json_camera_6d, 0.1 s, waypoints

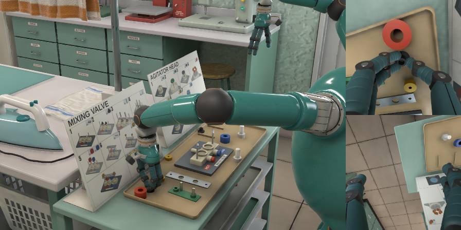R 370 -284 1841, -1 92 40, -61 32 -73, 126, tips 0 -75 146, 12 74 147, -12 74 147. L -76 225 1414, 3 93 37, -66 -26 70, 7, tips 0 12 146, 12 -12 147, -12 -12 147. Base. Camera 798, 0 -92 -40
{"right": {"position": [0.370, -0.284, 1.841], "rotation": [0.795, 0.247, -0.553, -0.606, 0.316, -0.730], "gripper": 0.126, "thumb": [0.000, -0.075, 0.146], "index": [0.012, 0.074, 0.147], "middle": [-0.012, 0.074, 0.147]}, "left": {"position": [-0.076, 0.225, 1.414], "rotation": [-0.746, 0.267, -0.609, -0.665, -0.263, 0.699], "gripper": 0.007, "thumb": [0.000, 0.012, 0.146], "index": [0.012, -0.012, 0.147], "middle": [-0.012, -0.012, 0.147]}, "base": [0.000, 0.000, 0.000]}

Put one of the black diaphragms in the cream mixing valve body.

{"right": {"position": [0.370, -0.284, 1.840], "rotation": [0.795, 0.245, -0.554, -0.606, 0.316, -0.730], "gripper": 0.126, "thumb": [0.000, -0.075, 0.146], "index": [0.012, 0.074, 0.147], "middle": [-0.012, 0.074, 0.147]}, "left": {"position": [-0.072, 0.206, 1.411], "rotation": [-0.747, 0.262, -0.611, -0.665, -0.258, 0.701], "gripper": 0.000, "thumb": [0.000, 0.004, 0.143], "index": [0.012, -0.007, 0.145], "middle": [-0.012, -0.007, 0.145]}, "base": [0.000, -0.001, 0.000]}
